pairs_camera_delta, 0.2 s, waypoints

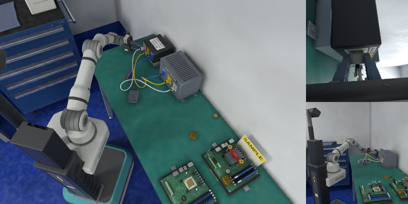R -83 -376 1521, 92 35 -19, 3 -55 -84, 27. Base. Camera 1142, 2 -55 -84

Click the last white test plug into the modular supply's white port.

position x=+4 y=-1 z=+1 rotation rx=+0.1 ry=-0.2 rz=-0.3 grip=-27 | base forward=+0 left=+0 turn_left=+0.0
